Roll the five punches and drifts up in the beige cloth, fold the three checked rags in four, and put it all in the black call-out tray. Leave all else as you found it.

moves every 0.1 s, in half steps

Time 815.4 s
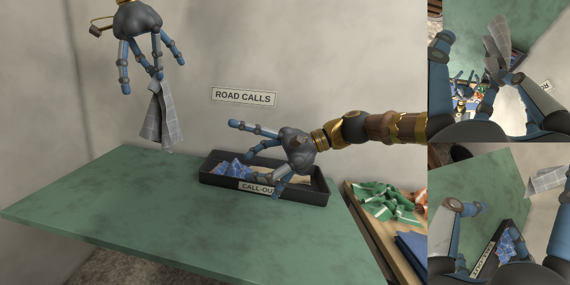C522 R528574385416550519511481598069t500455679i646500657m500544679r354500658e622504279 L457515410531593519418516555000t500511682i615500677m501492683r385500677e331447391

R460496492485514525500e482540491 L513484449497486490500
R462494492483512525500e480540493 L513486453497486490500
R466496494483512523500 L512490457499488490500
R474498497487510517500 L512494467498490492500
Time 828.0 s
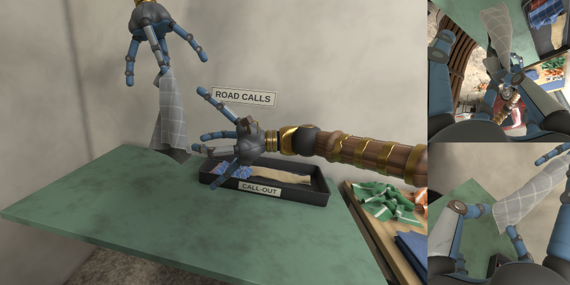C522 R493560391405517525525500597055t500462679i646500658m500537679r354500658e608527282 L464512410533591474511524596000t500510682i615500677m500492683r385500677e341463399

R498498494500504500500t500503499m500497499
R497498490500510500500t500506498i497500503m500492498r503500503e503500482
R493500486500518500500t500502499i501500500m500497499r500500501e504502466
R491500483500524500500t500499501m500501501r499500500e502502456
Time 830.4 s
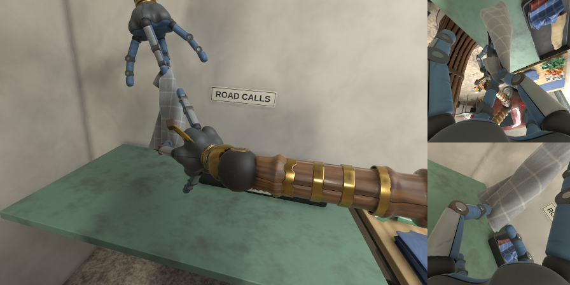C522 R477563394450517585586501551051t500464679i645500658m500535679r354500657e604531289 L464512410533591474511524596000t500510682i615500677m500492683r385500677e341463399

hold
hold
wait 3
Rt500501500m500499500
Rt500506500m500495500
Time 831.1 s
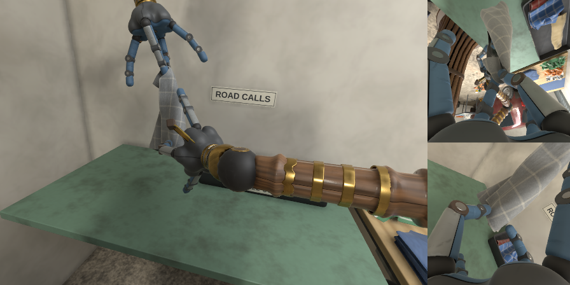C522 R478562394450517585586500551051t500464679i645500658m500535679r354500657e604531288 L464512410533591474511524596000t500510682i615500677m500492683r385500677e341463399

hold
Rt500506500m500494500
Rt500506500m500494500
Rt500506500m500494500
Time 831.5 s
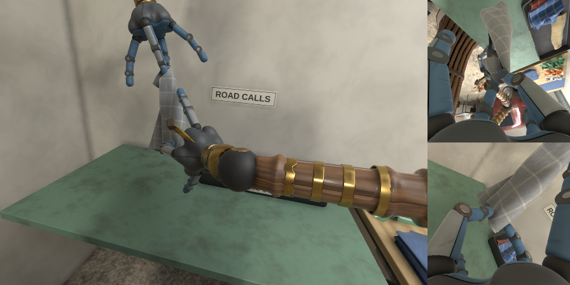C522 R478562394450517585586500551040t500471679i645500658m500530679r354500657e604531288 L464512410533591474511524596000t500510682i615500677m500492683r385500677e341463399

Rt500506500m500494500
Rt500506500m500494500
Rt500506500m500494500
Rt500506500m500494500
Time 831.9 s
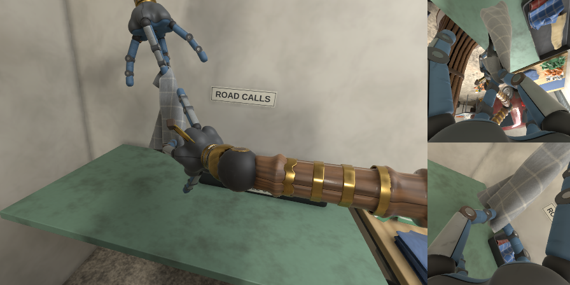C522 R478562394450517585586500551024t500479679i645500658m500523679r354500657e604531288 L464512410533591474511524596000t500510682i615500677m500492683r385500677e341463399

Rt500506499m500494499
Rt500506499m500494499
Rt500506500m500494500
Rm500495500
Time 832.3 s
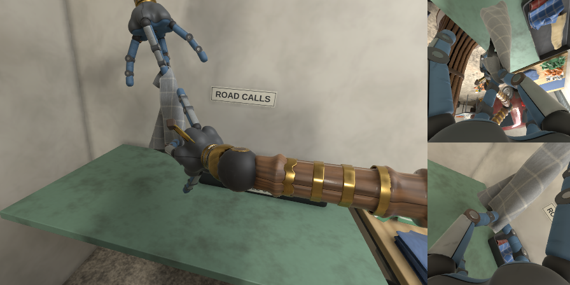C522 R478562394450517585586500551010t500487679i645500658m500516679r354500657e604531288 L464512410533591474511524596000t500510682i615500677m500492683r385500677e341463399

Rt500505500m500495500
Rt500506500m500494500
Rt500506500m500494500
Rt500506500m500494499
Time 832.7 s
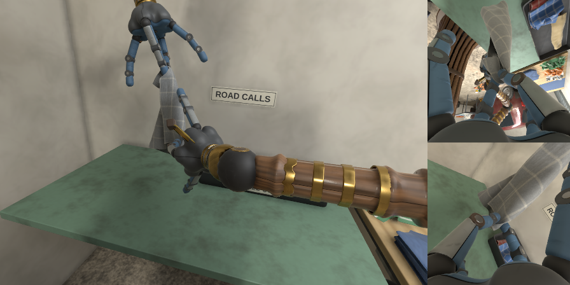C522 R478562394450517585586500551001t500491680i645500658m500512680r354500657e604531288 L464512410533591474511524596000t500510682i615500677m500492683r385500677e341463399

Rt500507499m500491500
Rm500491498
Rt500511495i499500501m500486492r503500503
Rt500516492i495500504m500479488r508500506
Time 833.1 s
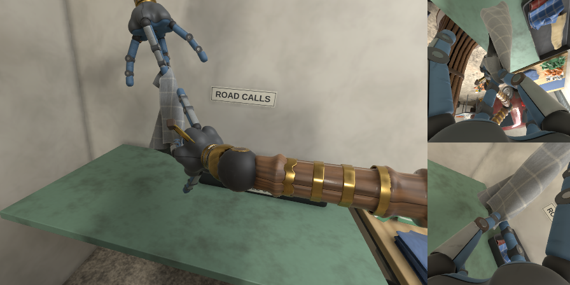C522 R478562394450517585586500551000t500491682i645500658m500511684r354500657e604531288 L464512410533591474511524596000t500510682i615500677m500492683r385500677e341463399

Rt500517491i491500507m500476486
Ri491500507r508500506
Ri492500506r508500506
Ri492500506r508500505
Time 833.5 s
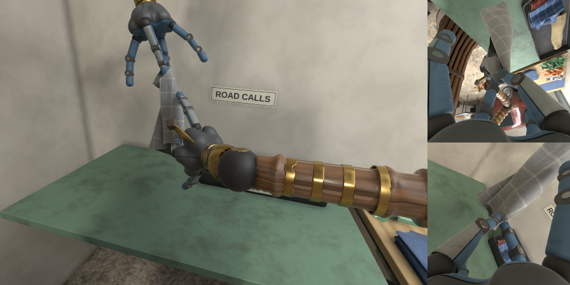C522 R478562394450517585586500551000t500493682i635500666m500513683r364500665e604531288 L464512410533591474511524596000t500510682i615500677m500492683r385500677e341463399

Ri492500505r508500505
Ri492500505r508500505
Ri493500504r508500504
Ri493500504r508500504
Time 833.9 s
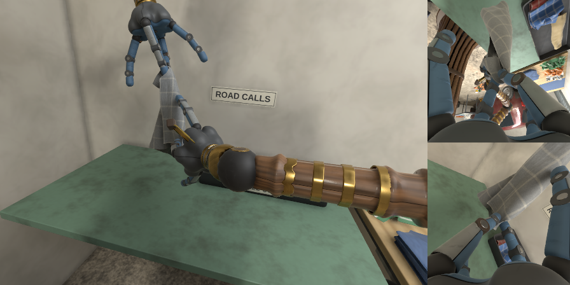C522 R478562394450517585586500551000t500493682i627500672m500513683r372500670e604531288 L464512410533591474511524596000t500510682i615500677m500492683r385500677e341463399

Ri494500503r507500504
Ri495500503
Ri496500502r504500503e505490516
Ri496500501r505500503e512478535
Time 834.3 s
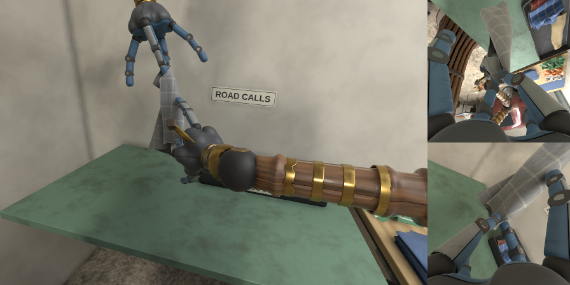C522 R478562394450517585586501551000t500493682i621500675m500513683r380500675e605530290 L464512410533591474511524596000t500510682i615500677m500492683r385500677e341463399

Ri498500500e513470547
Ri498500501e511468551
Ri498500501e509466553
Re509466553
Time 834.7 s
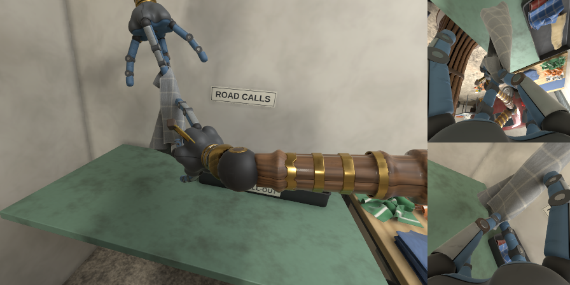C522 R478562394450517585586501551000t500493682i617500676m500513683r384500677e607523300 L464512410533591474511524596000t500510682i615500677m500492683r385500677e341463399

R500498496e507466548
R504498498498494498500e512464533 L498500496500498502500
R508498502496488498500e519460519 L498502498500494502500
R512496507496482498500 L496504498500492504500
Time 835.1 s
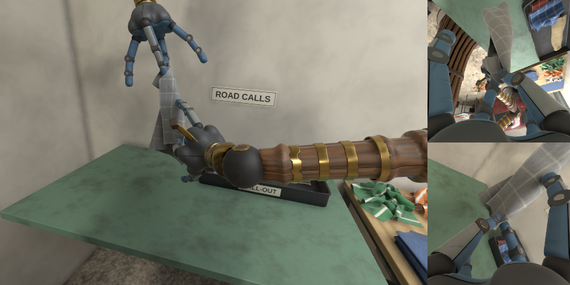C522 R478562395446519582584501555000t500493682i615500677m500513683r384500677e610515307 L463513410533591474509524597000t500510682i615500677m500492683r385500677e341463399

R514494507496476496500 L494504498502488504500
R516494507496474494500 L494506496502488504500
R514496505494474496500 L492506496502488504500
R512494505494474496500 L492506498502488504500
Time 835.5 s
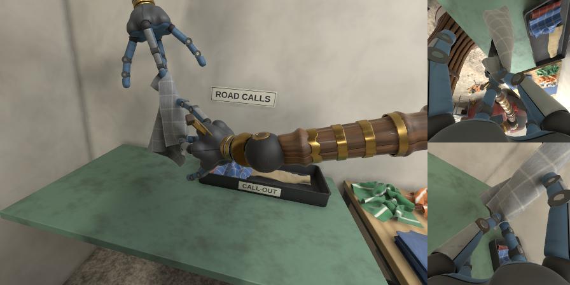C522 R481562396434523572574500567000t500493682i615500677m500513683r384500677e616503309 L462514410532592477501524597000t500510682i615500677m500492683r385500677e340462398

R512494505496474496500 L492508496502486504500
R512496503494474496500 L490508495502486506500e496486498
R510496501494474496500 L490508495502488506500e496484498
R510496503494474496500 L492508494502488504500
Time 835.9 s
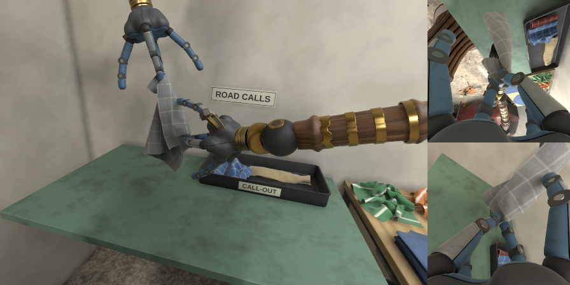C522 R483561397423528557559501581000t500493682i615500677m500513683r384500677e618501304 L460516410530594482490522597000t500510682i615500677m500492683r385500677e338459397

R510496503494474496500e487560453 L492508494502488504500
R508494500496474496500e482558463 L490508495502488504500
R508496498496476494500e486530493 L488510495502486506500
R506494498495478490500e500486528 L486512493502484506500
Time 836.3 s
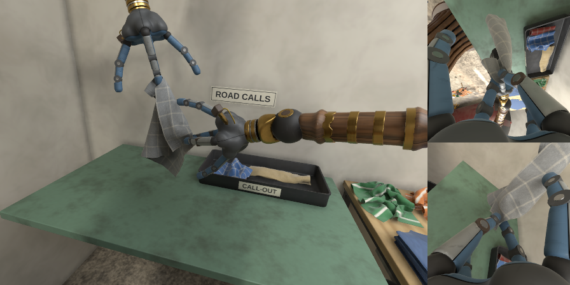C522 R485561397414533538541502591000t500493682i615500677m500513683r384500677e616510298 L458519409528595486478520595000t500511682i615500677m500492683r385500677e337457396

R504492496493482484500 L484514493500480508500
R504494492493488480500 L481518489500478508500
R505492488495490478500 L479518485499476510500
R503492484495490476500 L477518483501476510500
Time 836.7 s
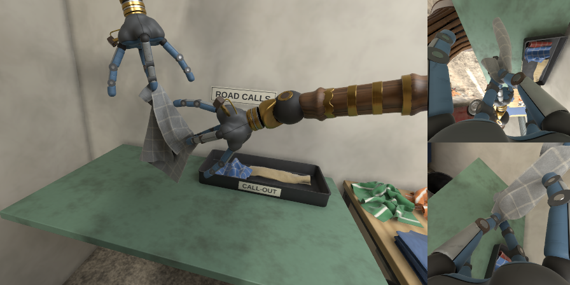C522 R486560395415545528532502595000t500493682i615500677m500513683r384500677e619492311 L455523408525596490464519591000t500511682i615500677m500492683r385500677e335455394

R501492482495492476500 L477520479501476510500
R499492480495492476500 L475522477499476510500e496486496
R497492480495490476500 L475522479499476510500e494482496
R497492480495490476500 L477522477499476510500
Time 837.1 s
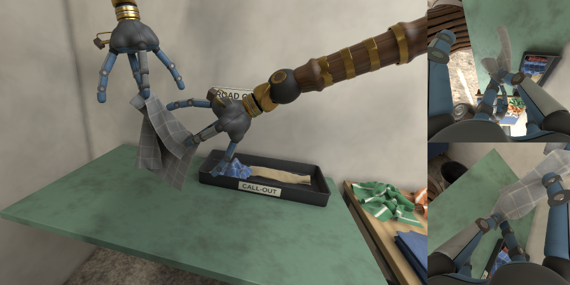C522 R487559391425563519525500597000t500493682i615500677m500513683r384500677e616463328 L449528403518598494444515581000t500511682i615500677m501492683r385500677e333451393

R495492480495492478500 L479522475499476510500
R495490478495492478500 L479520473499476510500
R493490476497494480500e443404553 L481520473501476510500
R491490473499494480500e439414547 L482520471501476510500
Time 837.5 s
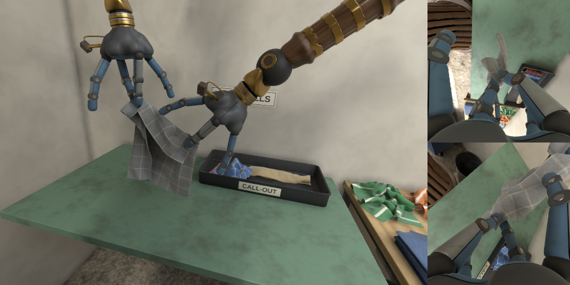C522 R487558387435575514520499598000t500493682i615500677m500513683r384500677e603437342 L444534398511599497429510569000t500511682i615500677m501492683r385500677e333449393

R492490467499494480500e440426539 L482520469502476508500
R490490465497494482500e456450526 L482520469502476508500
R488490463497494482500e481484513 L482520467499476510500
R488488461497494480500e498504506 L484520465499476510500
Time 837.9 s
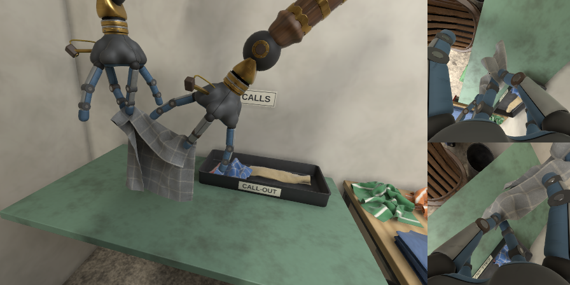C522 R485556380446584509514498599000t500493682i615500677m500513683r384500677e594425347 L439538392505600499416505555000t500511682i615500677m501492683r385500677e334448393

R492490465499496482500e502512504 L486520465499478510500
R494492472499496486500e500510506 L490514471500482508500
R495494480498498492500 L493508480500488504500
R497496488
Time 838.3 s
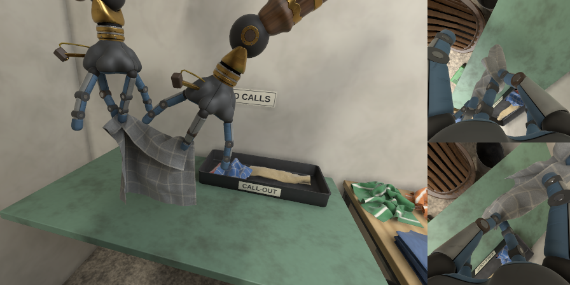C522 R484554374455589507512498599000t500493682i615500677m500513683r384500677e594427348 L437542386500600499409500542000t500511682i615500677m501492683r385500677e335448394

hold
hold
R500500498
hold
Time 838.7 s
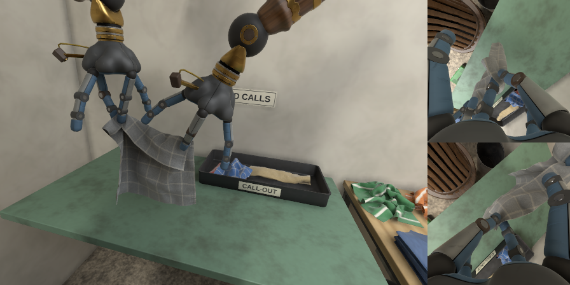C522 R484554374455589507512498599000t500493682i615500677m500513683r384500677e594427348 L436542386500600499409500542000t500511682i615500677m501492683r385500677e335449394

hold
hold
hold
R500500494 L502500496
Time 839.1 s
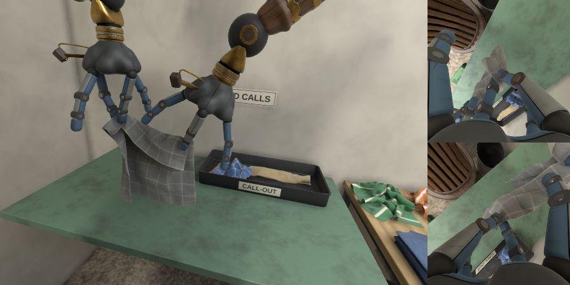C522 R484554374455589507512498599000t500493682i615500677m500513683r384500677e594427348 L436542386500600499409500542000t500511682i615500677m501492683r385500677e335449394

hold
hold
hold
hold
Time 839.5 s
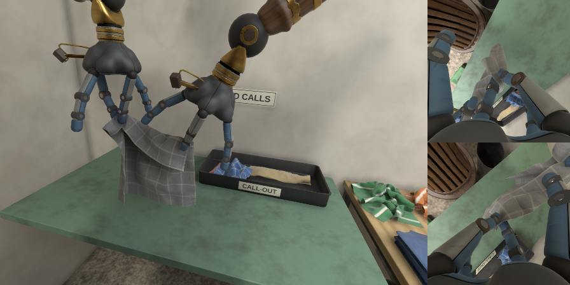C522 R484554374455589507512498599000t500493682i615500677m500513683r384500677e594427348 L437542386500600499409500542000t500511682i615500677m501492683r385500677e336449394

hold
hold
hold
hold
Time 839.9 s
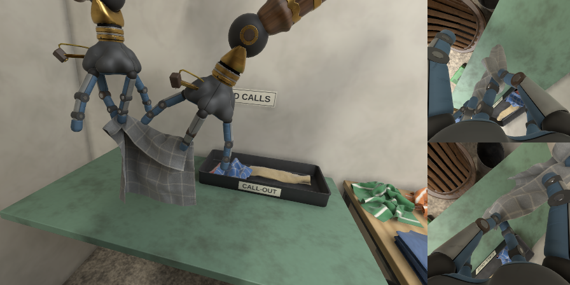C522 R484554374455589507512498599000t500493682i615500677m500513683r384500677e594427348 L437542386500600499409500542000t500511682i615500677m501492683r385500677e336449394

hold
hold
hold
hold
